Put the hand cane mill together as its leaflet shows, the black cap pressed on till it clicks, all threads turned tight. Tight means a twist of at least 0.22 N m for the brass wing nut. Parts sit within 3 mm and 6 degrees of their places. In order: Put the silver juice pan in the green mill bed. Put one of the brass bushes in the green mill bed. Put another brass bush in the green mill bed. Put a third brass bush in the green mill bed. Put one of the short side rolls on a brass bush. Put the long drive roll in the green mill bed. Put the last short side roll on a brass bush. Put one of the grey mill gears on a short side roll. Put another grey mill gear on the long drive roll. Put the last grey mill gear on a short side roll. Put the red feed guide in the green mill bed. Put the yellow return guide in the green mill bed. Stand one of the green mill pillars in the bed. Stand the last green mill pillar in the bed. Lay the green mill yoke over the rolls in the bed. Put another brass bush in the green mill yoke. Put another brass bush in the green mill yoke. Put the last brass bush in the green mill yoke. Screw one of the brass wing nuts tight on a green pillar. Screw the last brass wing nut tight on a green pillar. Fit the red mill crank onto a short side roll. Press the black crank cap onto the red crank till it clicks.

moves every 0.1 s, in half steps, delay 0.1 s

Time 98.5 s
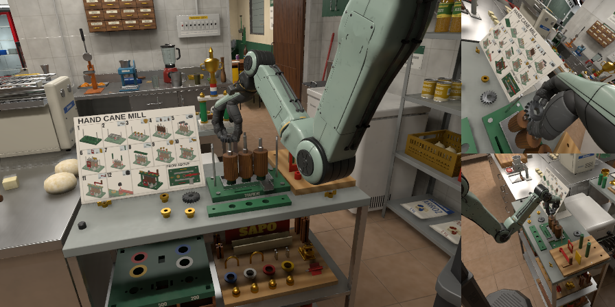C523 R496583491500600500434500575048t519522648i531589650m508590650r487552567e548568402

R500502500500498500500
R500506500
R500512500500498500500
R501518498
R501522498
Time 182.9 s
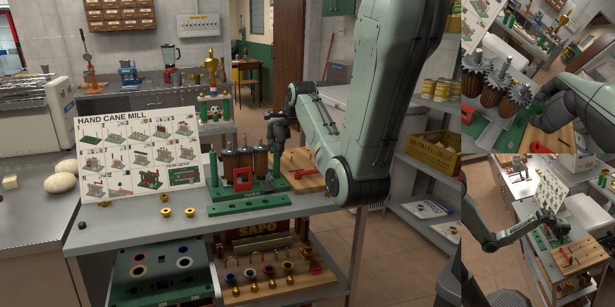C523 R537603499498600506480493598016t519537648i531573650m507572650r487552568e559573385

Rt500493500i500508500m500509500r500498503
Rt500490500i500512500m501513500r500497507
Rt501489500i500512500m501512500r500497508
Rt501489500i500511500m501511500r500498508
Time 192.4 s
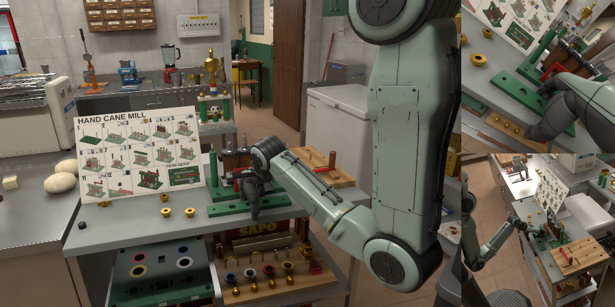C523 R511629453500600501482499598081t520515649i531618650m508613649r487548579e571595358

Rt500502500
Ri500501500
Rt499502500
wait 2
Rt500501500
Rt500496500i500501500m500499501
Rt501504500i499497501m500495501r500500499
Rt501515498i499491502m500490500r500500497
Rt502527495i499485502m500485499r500500496
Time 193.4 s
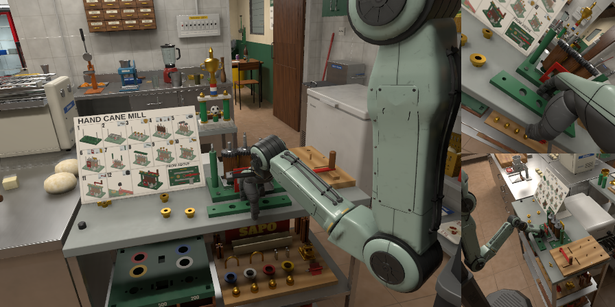C523 R511629453500600501482499598078t519518649i531618651m508612650r487548579e571595358

Rt502525495i499486502m500485499
Rt502520495i500486499m500484498r500500497
R500504496t501513496i500484498m499487498r500500497
Rt501513496m499486498r500500497
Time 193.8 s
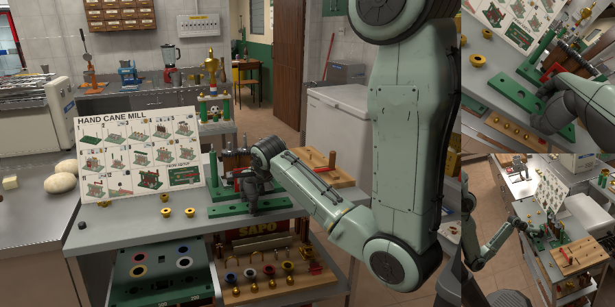C523 R511629453500600501482499598043t521540645i530604652m508601649r487548575e571595358

Rt500515495i500491499m499483497r500501497
Rt500518495i500490499m500482497r500501497
Rt500519494r500501497
R501496498m500482497r500501497
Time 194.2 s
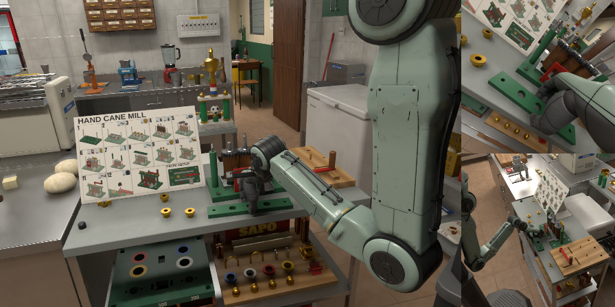C523 R511629453500600501482499598040t521540646i530600650m508599649r487549571e571595358

R501490498t501520493
R500490500
Rt501524491i499490499m500482496r499502499
hold
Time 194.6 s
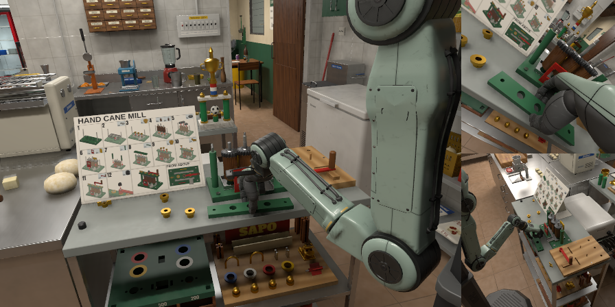C523 R511628453501600500482500598040t522539647i531599650m508597650r487550568e570595358

hold
R498492499
R498482499e500484500
R500466500e501466498
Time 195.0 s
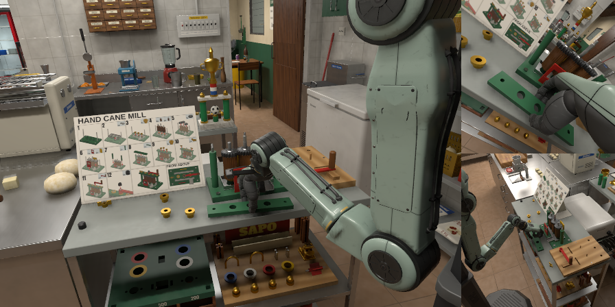C523 R511627453500600500482500598040t521538647i530598650m508597650r486552568e570595358

R500452500e500458500
R501444498e498460503
R500450500e499460502
R500454500e500460500
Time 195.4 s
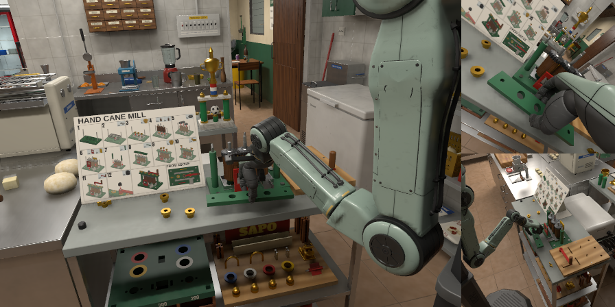C523 R511617453500600500482500598040t521538647i530598650m508597650r486552568e570587358

R500458500e500460500
R500458500e500460500
R500460500e501460498
R500470500e502460497
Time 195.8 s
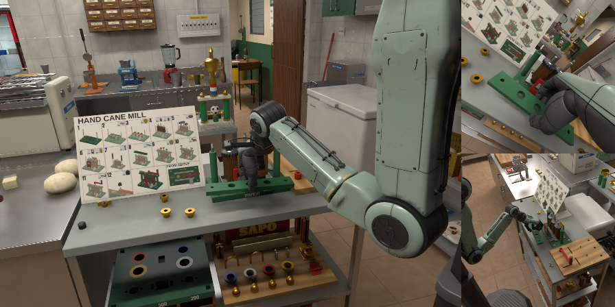C523 R511608453500600500482500598040t521538647i530598650m508597650r486552568e570578359

Rt500526491i500491500e503476495
hold
hold
R500494500
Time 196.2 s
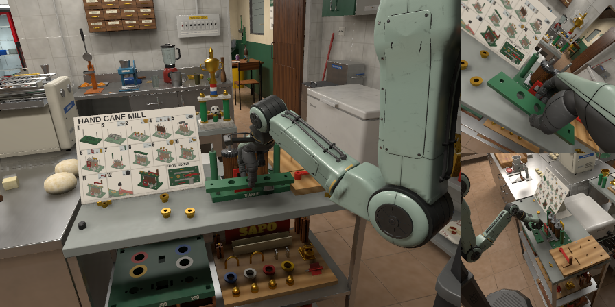C523 R511606453500600500482500598034t521543646i531597650m508595650r486552568e570573358

R501500498t502511497i499488498m500489498
Rt501503500i499489497m500493499
Rt498474510i501500500m500506504r501496512
Rt497477509i501502501m500505504
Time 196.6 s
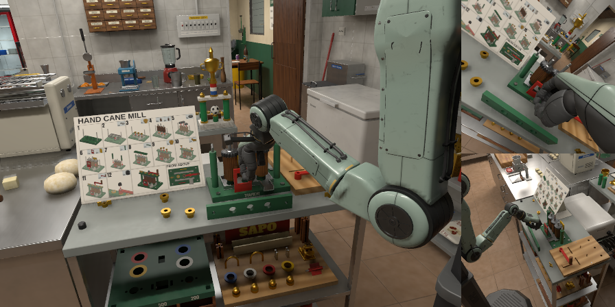C523 R511605453500600500482500598000t522564639i529581648m508575646r486552568e570573358

R500496500t498484507i501501502m500501503
R500482500t499497502m500497501
R500478500t500502501i500497500m500496500
Rt500503500i500495500m500496500
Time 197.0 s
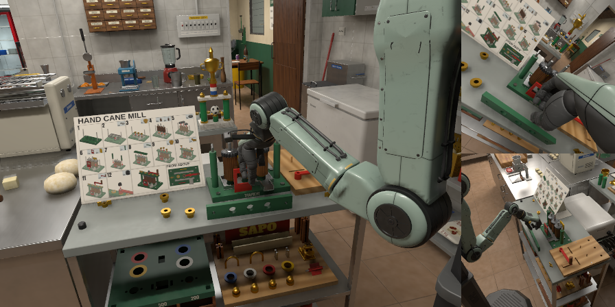C523 R511603453500600500482500598018t519544648i531583650m508579650r487548579e570573358

Rt500503500m500495500
R500500500t500503500i500496500m500495500
Rt500503500i500495500m500495500
Rt500503500m500495500
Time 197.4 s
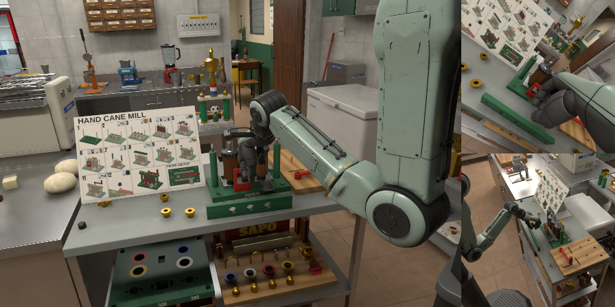C523 R511602453500600500482500598009t519547649i531578650m508573650r487548580e570573359

Rt500503500i500496500m500495500
Ri500495500m500495500
Rm500495500
R500506500t500490500i500499500m500504500
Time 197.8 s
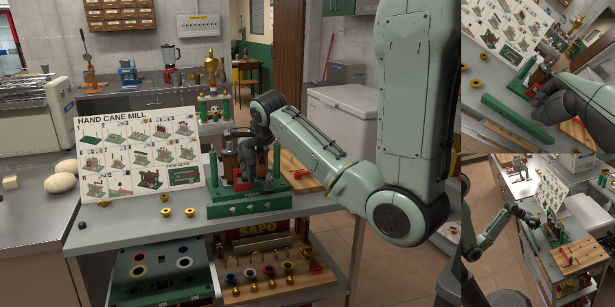C523 R511602453500600500482500598001t520550649i531572650m508567650r487548580e570573359

R498520499t500487500i500504500m500509500
R497530498500502500500t500486500i500506500m500511500
R497534498
R498538499
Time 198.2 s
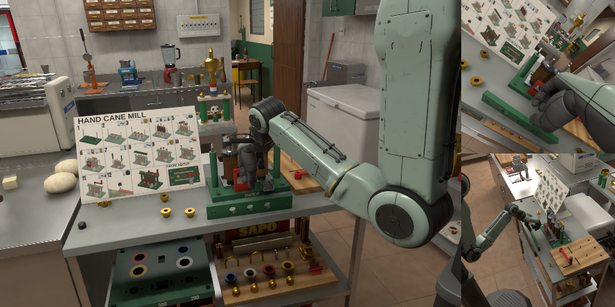C523 R510607452500600500483500599019t519537649i531576650m508575650r487548580e570573358

R499538497
R499534497502502501500
R498530499
R498522499
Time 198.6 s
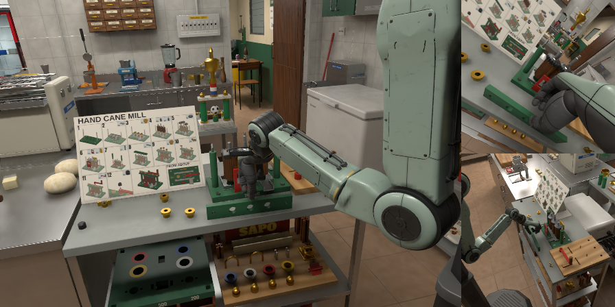C523 R510615452500600500484500599023t519535649i531577650m508577650r487548580e572572357

hold
hold
hold
hold
R500510500
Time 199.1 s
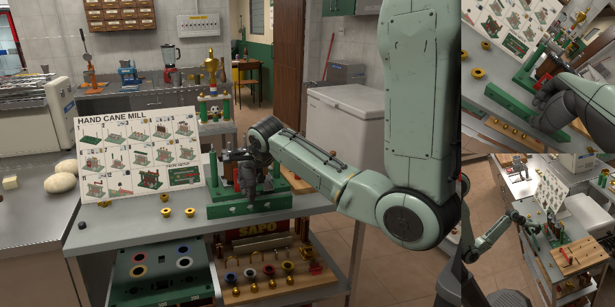C523 R510617452500600500484500599023t519535649i531577650m508577650r487548580e572572356

R500522500
R500526500497502501500
R499524502
R499516506500500500500
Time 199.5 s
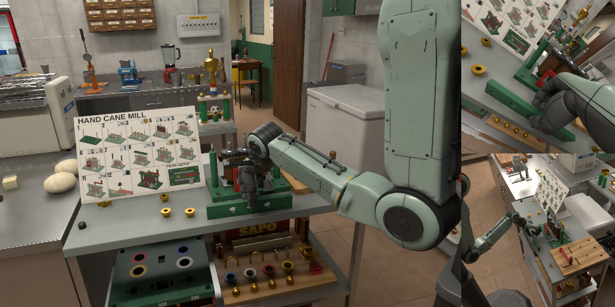C523 R510622452500600499484501599023t519535649i531577650m508577650r487548580e572572356

R498508511
R498504511
R498502511
R498502511t500501500
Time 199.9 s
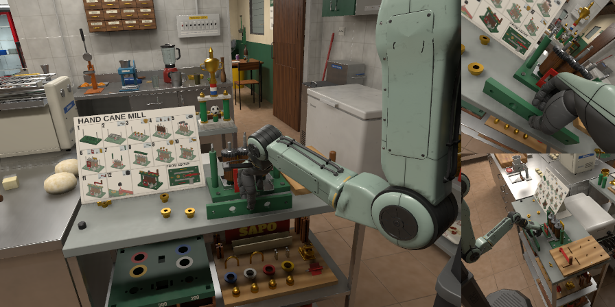C523 R509624454500600499484501599024t519534649i531577650m508577650r487548580e571572357

R498504511
R498506508
R500506504
hold
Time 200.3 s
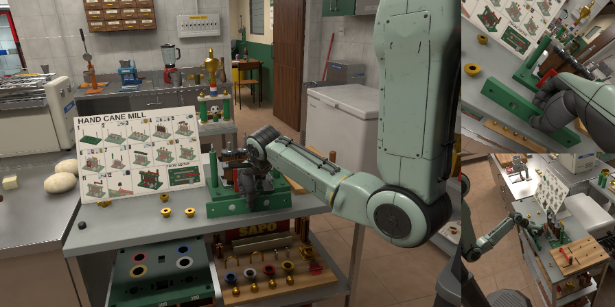C523 R509625456500600499484501599023t519535649i531577650m508577650r487548580e570573358

hold
hold
R498498503
R497498505
R499498506
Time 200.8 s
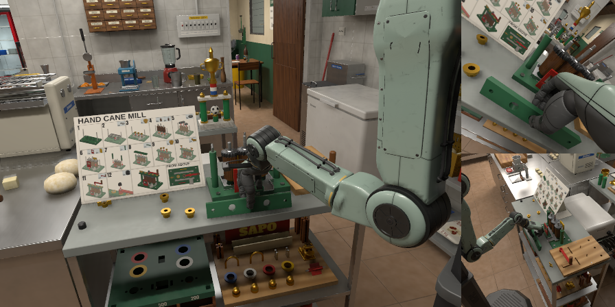C523 R509625457500600500484500599023t519535649i531577650m508577650r487548580e570573359

R500498504
hold
R500498500
hold
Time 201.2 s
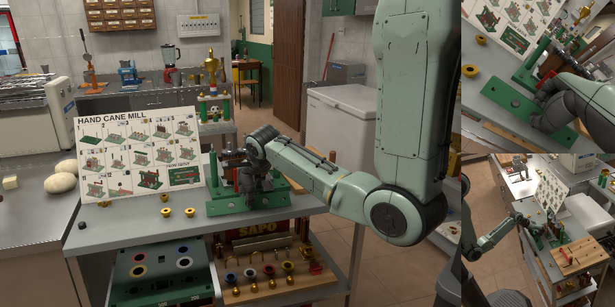C523 R509625457500600499484501599023t519535649i531578650m508578650r487548580e569573359

hold
hold
R501502498501498498500t500497500i500503500m500503500
R500504496t500493500i500508500m500508500
R501504494t500490500i500512500m500512500
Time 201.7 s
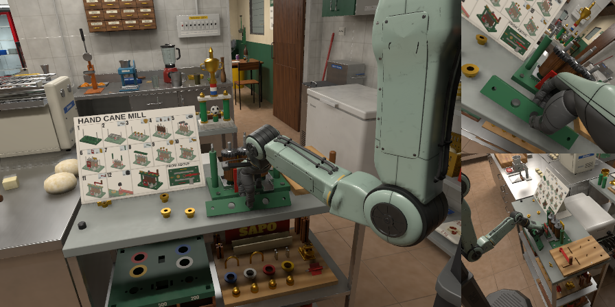C523 R509625457501600500483500599026t519534649i531579650m508579650r487548580e569573359

R501504494502500501500t500489500i500515499m500515499
R500504496t500488500i500516499m500516498
R500506496t500488500i499516498m500516498
R501506494t500488500i499512500
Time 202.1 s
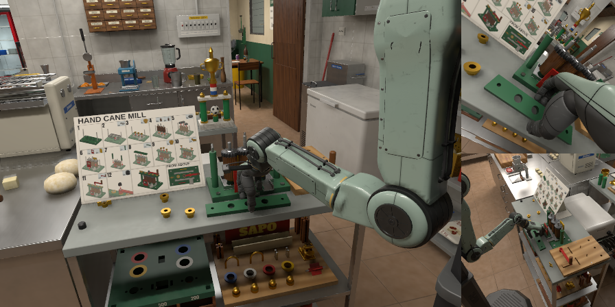C523 R509626456500600501483499599058t519520649i531598649m508598649r487548580e570573358

R501506494t500488500i500506501m500506501
R500506496t500489500i501504501m500505501
R500508496t500489500i501505501m500507502
R499508497t500489500i500509500m500509501
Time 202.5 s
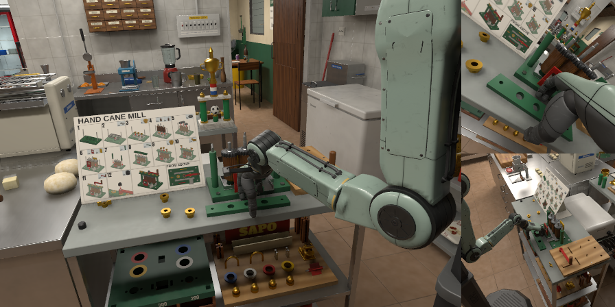C523 R509627455500600501483499599082t519506649i531608650m508608649r487548580e571573357

R499506497t500491500
R501504498
R502502497
hold
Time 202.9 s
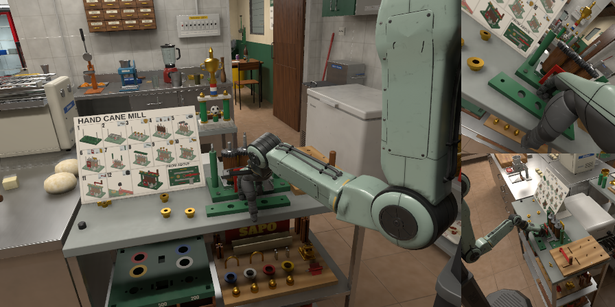C523 R509629455500600501483499599100t519496649i531616650m508616650r487548580e571572357

R499502497
hold
hold
R501500498
hold
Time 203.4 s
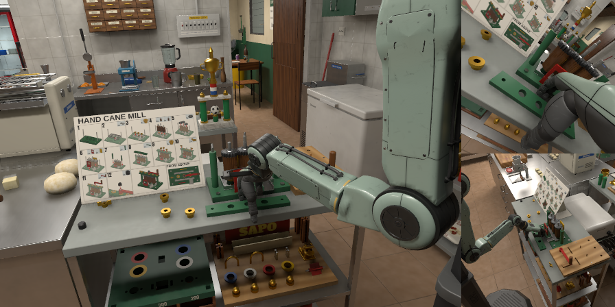C523 R509629454500600501483499599101t519496649i531616650m508616650r487548580e572572357

hold
hold
R500500500
R501500498
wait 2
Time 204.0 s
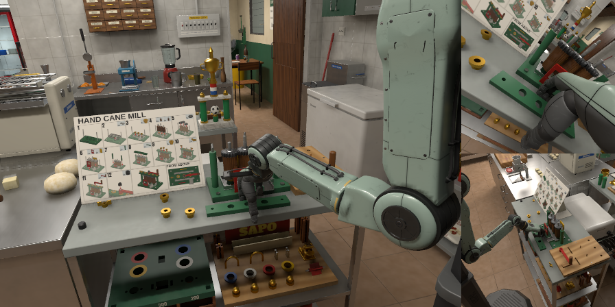C523 R510629454500600501483499599101t519496649i531616650m508616650r487548580e572572356

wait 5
Rt500503500i500496500m500497500
R498502499498502499500t500506500i500493500m500494500
Rt500509500i500490500m500491500
Rt500510500i500489500m500489500
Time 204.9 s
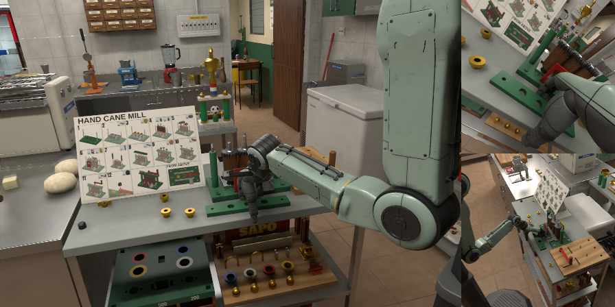C523 R509629453501600500484500599092t519500649i530611650m508612650r487548580e572572357

Rt500510500i500501500m500488500
Rt500510500i500503500m500488500
Rt500510500m500501500
R500502500t500509500
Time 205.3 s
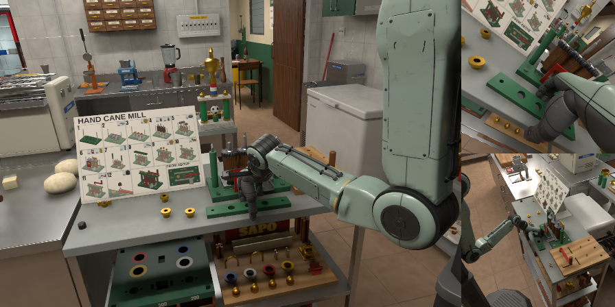C523 R509629454501600500484500599074t519512649i531610650m508602650r487548580e572572357

Rt500499499i500497500m500498499
R501500503t501508499i500490500m500490499r500501498
Rt501518497i499485500m500484498r500500496
R499500502499500502500t502528496i499483500m499482497
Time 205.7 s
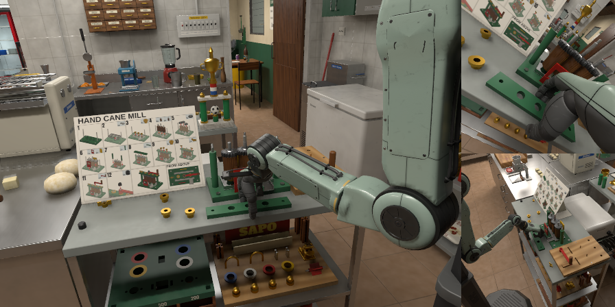C523 R510629454501600500484500599063t520519648i531604650m508599650r487549579e572572357

R499500502r500500496
Rt501518496i500486498m500484497r500500497
Rt500510498i500493499m500487498r500500497
R499500502t499503500i500497500m500490500r500501497
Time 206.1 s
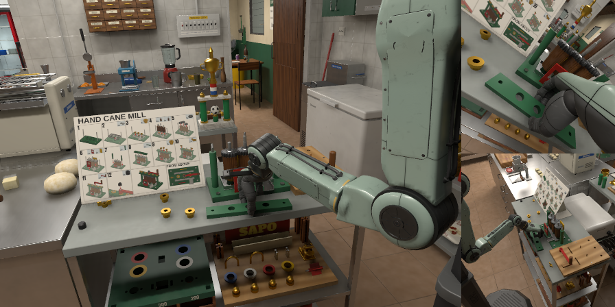C523 R509629454500600500484500599040t521532647i530592650m508591649r487548574e571572357

Rt498496500i500503500m500495500r500501497
R499502502t499496501m500496500r500501497
Rt499496500i501502500m500497499r500501499
Rr500500502
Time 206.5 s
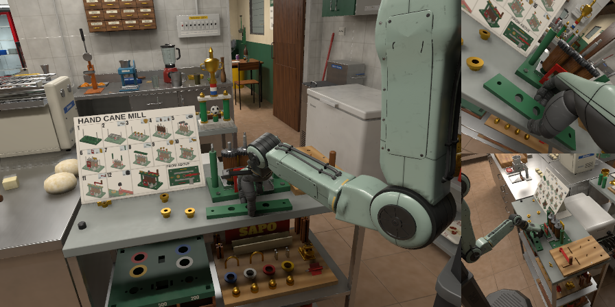C523 R509629455500600500484500599046t520526648i530594650m508588650r487549570e571573357

Rm500499500r500500504
Rt500499500i500501500r500499505
Rr500499504
Rr500499503
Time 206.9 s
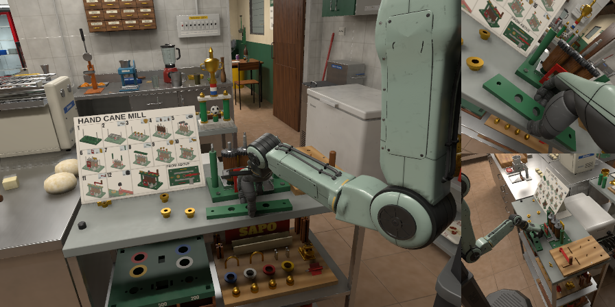C523 R509629455500600500484500599048t520524648i531594650m508588650r487549574e571573357

Rt500502500i500499500m500498500r500500502
Rt501511499i499494500m500494499r500501500
Rt502522496i499489499m500489497r500501497
Rt502529492i499486498m499486495
Ri499491498m499485494r500500497
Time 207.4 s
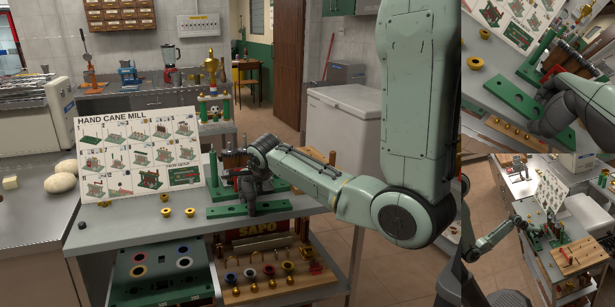C523 R509629455500600500484500599042t520527648i530590650m508587650r487549576e571573357

Rt502529492i499489498m499481494r500500497
Rr500501497
Rr500501497
Rr500501497
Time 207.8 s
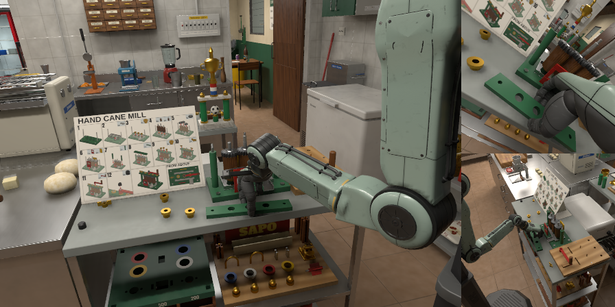C523 R509629455500600500484500599040t520528648i530588649m508587650r487550572e571573357

hold
Rt501529491r499501498
hold
hold
Rt500515497i500495499m500491498
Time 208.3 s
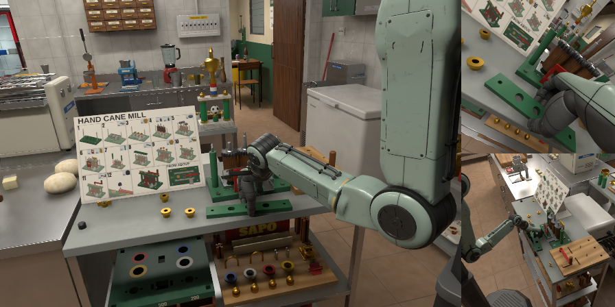C523 R509629455500600500484500599040t520528648i530588649m508586650r486551568e571573357

Rt500499500i500499500m500499500r501499501
Ri500501500m500501500
hold
Rt500501500i500501500m500501500
Rt500499500i500502500m500501500
Rt500497500i500504500m500504500
Rt500497500m500505500
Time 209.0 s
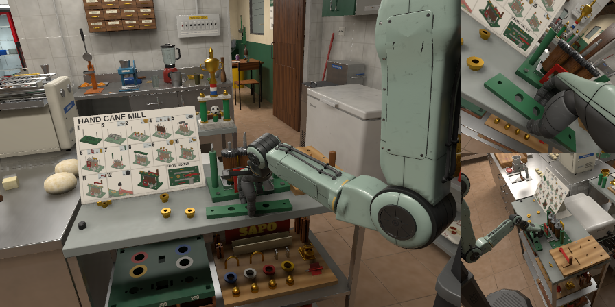C523 R509629455500600500484500599044t520525649i530590650m508588650r487550569e571573357

Ri500501500
Rt500499500m500503500
Rm500502500
R500502500i500498500
R500504500
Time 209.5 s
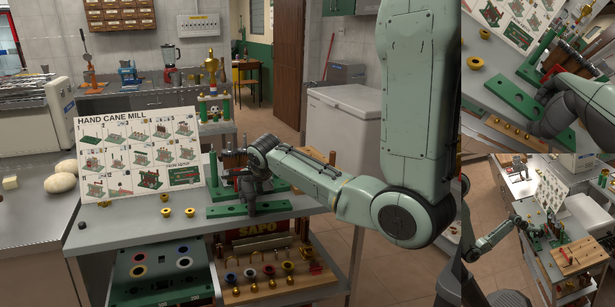C523 R509629455500600500484500599051t520523649i530592650m508593649r487550569e571573357

hold
Rm500500501
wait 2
Rt499499500i501498500m500498500r500498511
Ri501496500m500495500
hold
Ri500496500m500495500
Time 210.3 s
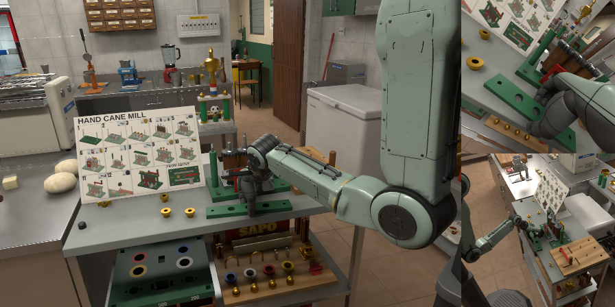C523 R509629455500600500484500599049t520522649i531589650m508592650r487548577e571573357

Ri500501500m500495500
Rm500495500
Rm500495500
Rt501511499i499495500m500496499r500500499
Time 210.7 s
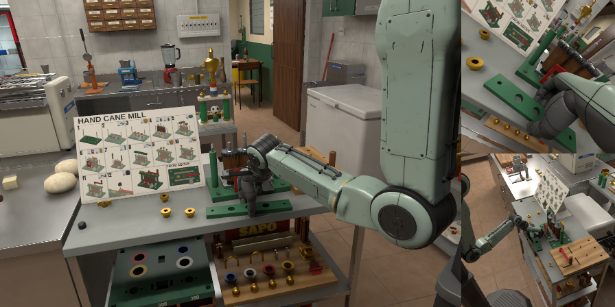C523 R509629455500600500484500599047t519521649i531589650m508586650r487548580e571573357

Rt502522496i499489498m500491497r500500496
Rt502528494i499486498m500490496
Rt502522495i499491498m500492497r500500496
Rt502524495i499489498m500489497r500500497
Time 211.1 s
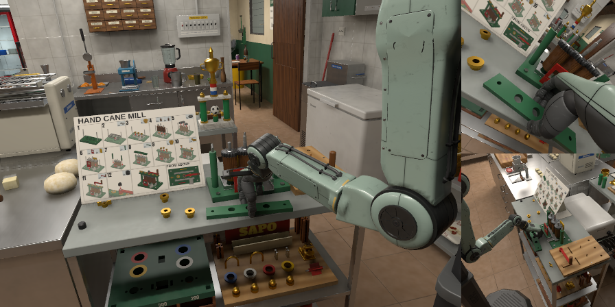C523 R509629454500600500484500599041t520524648i531585649m508584649r487548576e571573357

Rt502525494r500500497
Rt502526494i499489498r500500497
Rt502528493m499489496r500501497
Ri499488498m499488496r500501497
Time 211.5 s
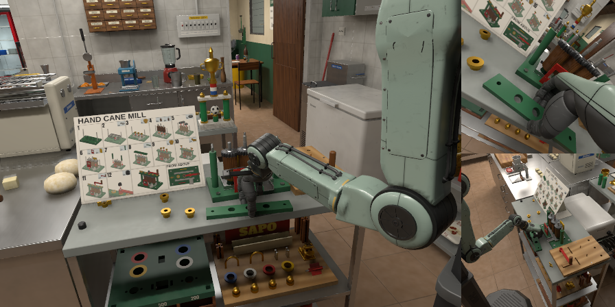C523 R509629454500600499484500599040t520524649i531585649m508583649r487549572e571573357

Rt502529492i499487497r500501497
R501500503t503530492m500487496r500501498
R500494500
R500490500t503530492i498487497m499487495r499501498
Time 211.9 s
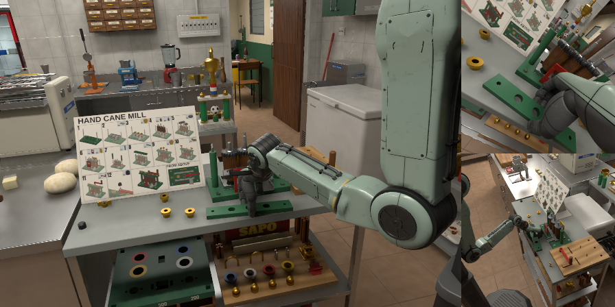C523 R509629455500600499484501599040t520525648i531585650m508584650r487550569e571573357

R499486502
R499486502
hold
R500494500
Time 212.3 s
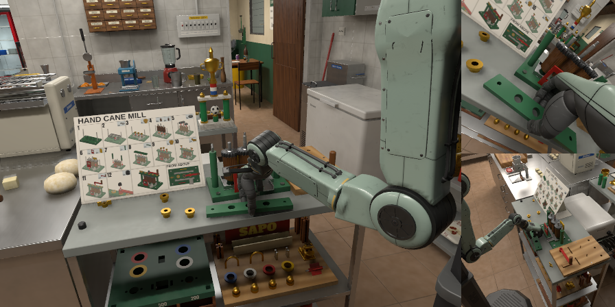C523 R509627455500600500484500599040t520525648i530585650m507583649r486551567e571573357

hold
hold
hold
R501482498
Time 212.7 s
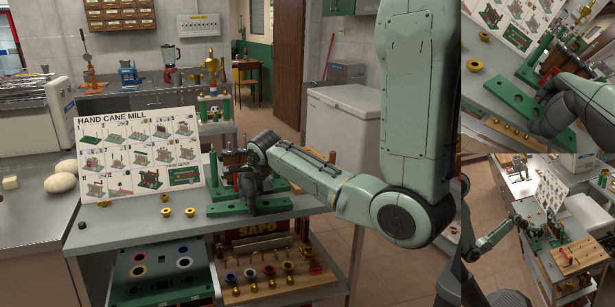C523 R509627455500600500484500599040t520525648i530585650m507583649r486551567e571573357

R500466500
R499446502
R501428503
R500410507
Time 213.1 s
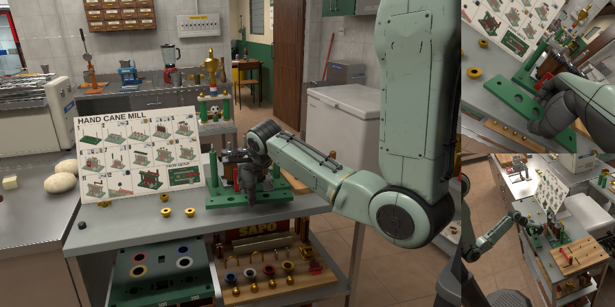C523 R509618455500600500484500599040t520525648i530585650m507583649r486551567e571573358

R500402512500498500500
R499398518
R499400525
R500404537500496500500
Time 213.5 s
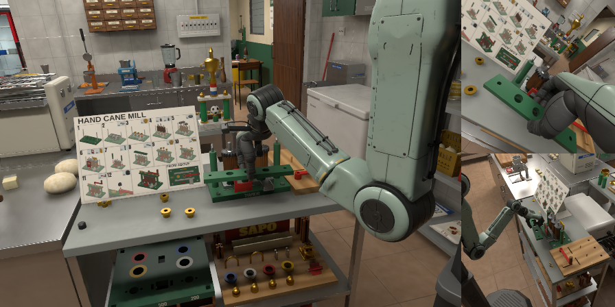C523 R509597458500600500483500599040t520525648i530585650m507583649r486551567e566573363

R499410550500494500500
R501424567500494500500
R500442581500494500500
R499460590501492498500
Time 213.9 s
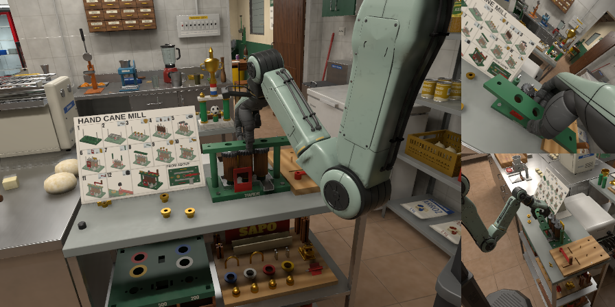C523 R509579470499600500479500598040t520525648i530585650m507583649r486551567e556573379

R500472592503492499500
R501478583502494501500
R502484568502494501500
R501498542
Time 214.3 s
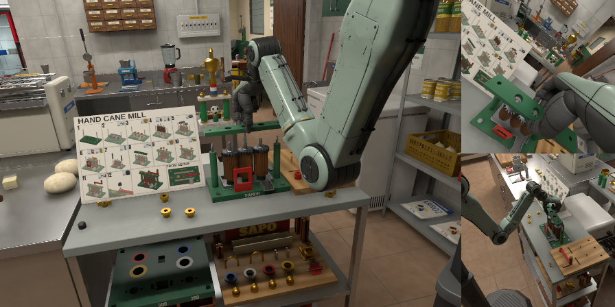C523 R509574490500600500473500596040t520525648i530585650m507583649r486551567e549569397

R501508519t502530492r500501500
R500510504
R498508499
R498504499502500501500
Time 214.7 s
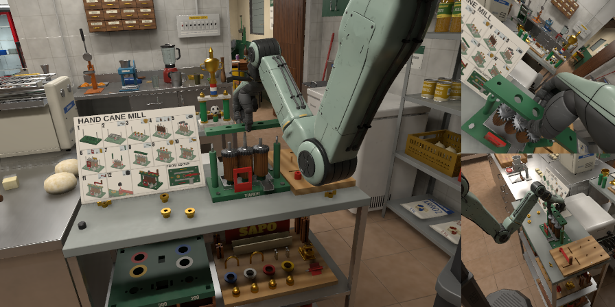C523 R509576494500600501472499596040t519525648i530585650m507584649r486552567e549568401

R500500500
hold
hold
hold
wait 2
